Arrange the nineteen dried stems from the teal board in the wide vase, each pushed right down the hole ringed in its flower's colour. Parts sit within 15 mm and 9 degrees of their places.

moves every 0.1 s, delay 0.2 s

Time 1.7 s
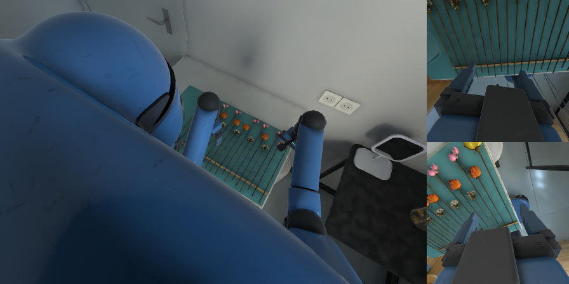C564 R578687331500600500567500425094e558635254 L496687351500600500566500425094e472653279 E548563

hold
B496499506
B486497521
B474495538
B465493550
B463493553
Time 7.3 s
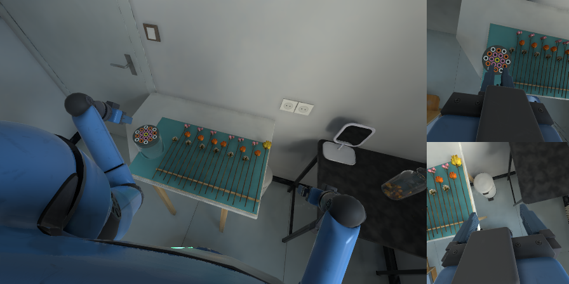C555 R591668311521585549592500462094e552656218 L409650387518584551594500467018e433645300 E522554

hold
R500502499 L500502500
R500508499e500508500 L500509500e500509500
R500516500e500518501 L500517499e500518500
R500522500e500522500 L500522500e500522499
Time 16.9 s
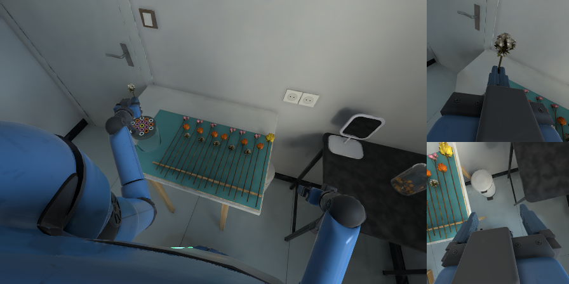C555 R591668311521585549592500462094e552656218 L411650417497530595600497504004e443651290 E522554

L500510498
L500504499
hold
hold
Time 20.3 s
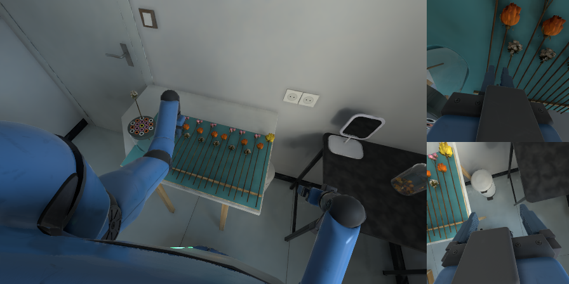C555 R591668311521585549592500462094e552656217 L453695400497600492595501469018e455632324 E522554

hold
hold
hold
L500507500
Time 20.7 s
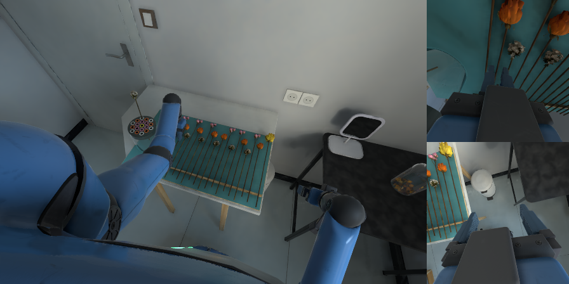C555 R591668311521585549592500462094e552656218 L453699399497599490595500468018e455631326 E522554

L500515499
L500517498
L499514499
L499508499
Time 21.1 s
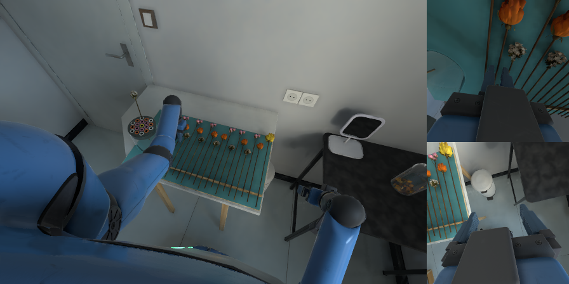C555 R591668311521585549592500462094e552656218 L453703399497599490595500468018e455631326 E522554

hold
hold
L501499500500500500482
hold
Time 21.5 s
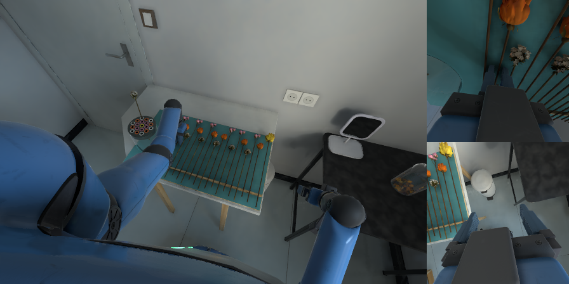C555 R591668311521585549592500462094e552656218 L453707399497599490595500468018e455631326 E522554

L500500500
hold
hold
hold
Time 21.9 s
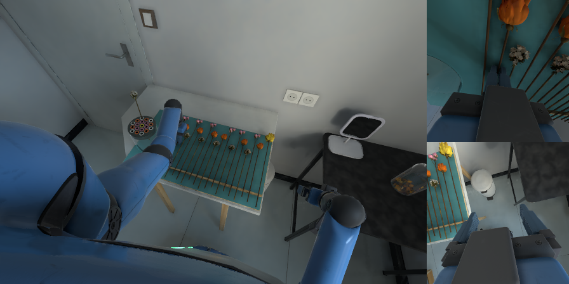C555 R591668311521585549592500462094e552656218 L453707399497599490595500468004e455630327 E522554

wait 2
L500489500502500499500
L500478501504500499500
L499468502508500498500
L498461503512500496500
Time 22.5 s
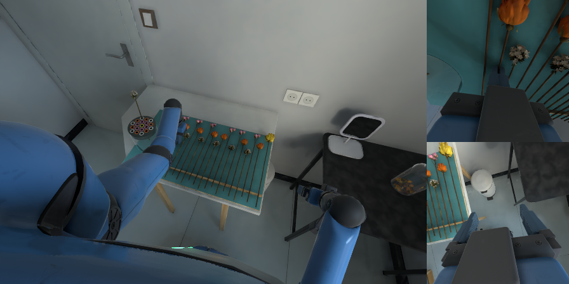C555 R591668311521585549592500462094e552656217 L453705399497600491595500468004e455632325 E522554

L497459503516499495500
L496459503517499495500
L494458502517500495500
L493457502518500495500
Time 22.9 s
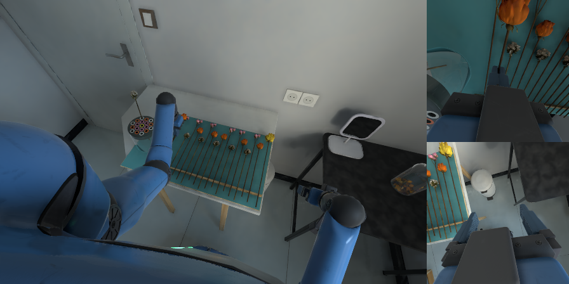C555 R591668311521585549592500462094e552656218 L453689400502600510595501469004e453640315 E522554

L492455502518499495500
L491453502517499495500
L489450502518499495500
L487448501518500495500
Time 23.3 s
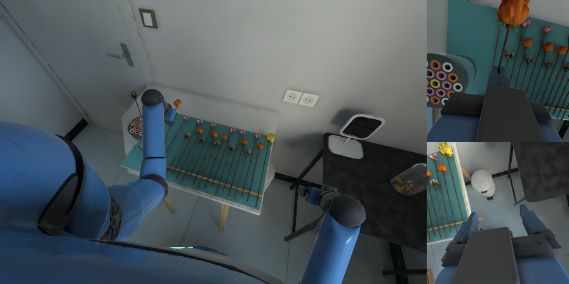C555 R591668311521585549592500462094e552656218 L450669401509593536595502470004e451645306 E522554

L485447503517500495500
L482447505517499494500
L479449508517499494500
L477452511518500495500
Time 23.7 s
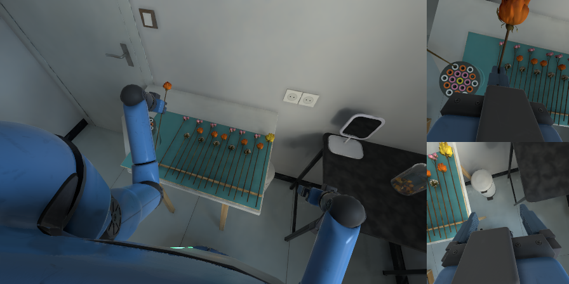C555 R591668311520585549592500462094e552656218 L444646402516579559596502471004e447646303 E522554

L475458515518500495500
L475465518518499495500
L475473521518499495500
L477482523518499495500
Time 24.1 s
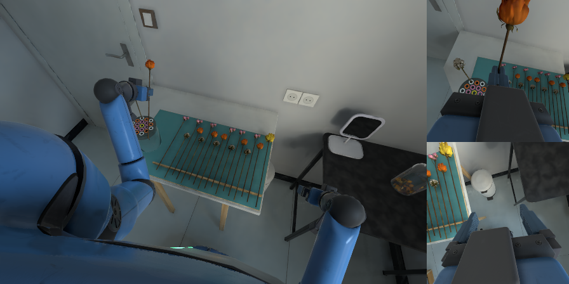C555 R591668311520585549592500462094e552656218 L434625406521559578596502472004e440645305 E522554

L480492522516499496500
L485500519513499497500
L491507513508499498500
L496510506504499499500
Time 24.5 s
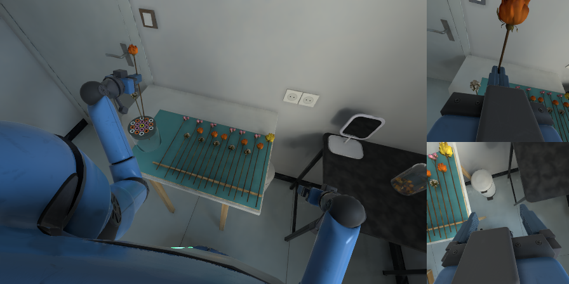C555 R591668311521585549592500462094e552656218 L424617416524535590596502474004e436644305 E522554

L499507501
L500502500
hold
hold
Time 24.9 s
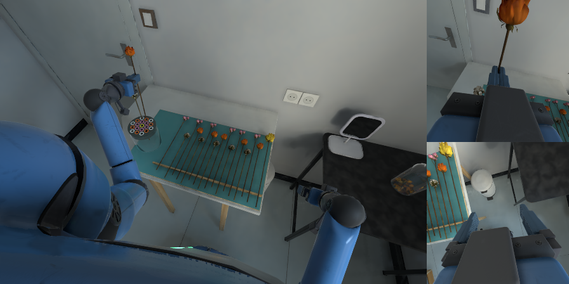C555 R591668311521585549592500462094e552656218 L421620420524527593597502475004e436645303 E522554

L500500500500501499500
L500501500
L500504499
L500508498
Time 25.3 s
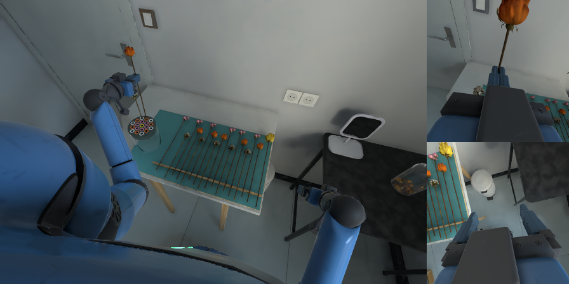C555 R591668311521585549592500462094e552656218 L421620420525527593597501474004e436645303 E522554

L500511498
L500515497
L499522496
L498528495
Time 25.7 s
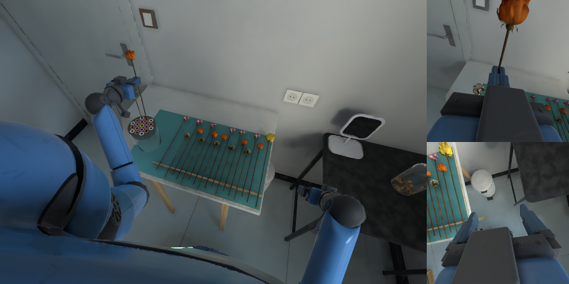C555 R591668311521585549592500462094e552656218 L421624419525527593597501474004e436646301 E522554

L498533494
L498535494
L498536494
L497535494499500500500
